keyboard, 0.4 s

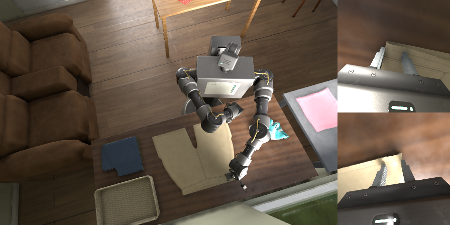R 364 1351 434, -3 99 10, 97 0 23, 37. L 365 1350 -5, 3 99 -13, -97 0 -25, 44. Base. Camera 1367, -6 93 35, 100 7 0

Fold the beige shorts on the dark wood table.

R> f2 z8 L> f1
